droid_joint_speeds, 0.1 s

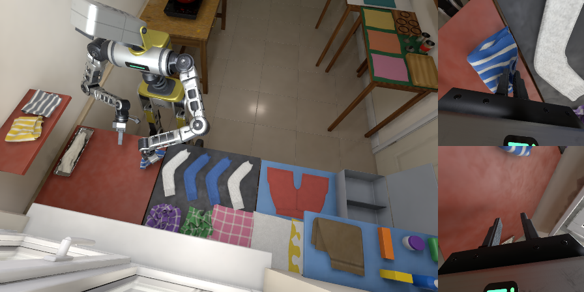R joints 14 35 -63 130 -17 -85 -51, 371 -111 887, 75 0 -67, 58 50 64, 41. L joints 67 30 -94 94 72 -74 -153, 410 97 837, -5 -5 -100, 63 78 -7, 10. Torso joints 474. Base. Camera 780 551 1980, -43 -9 -90, -24 97 2

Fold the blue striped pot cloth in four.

[0.00, 0.00, 0.00, 0.00, 0.00, 0.00, 0.00, 0.63, 0.11, -0.04, 0.01, 0.20, -0.07, -0.21, 0.40, 0.95, 0.000, 0.000, 0.000, 0.00]
